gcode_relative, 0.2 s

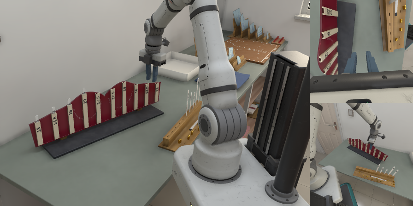R 137 -518 251, 1 0 -100, -65 76 -1, 22. Base. Camera 461 682 768, -25 -85 -46, -97 26 4

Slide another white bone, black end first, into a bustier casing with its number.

G91 G1 X-46.2 Y-1.7 Z-1.2 A0.0 B0.3 C2.1 S21.6
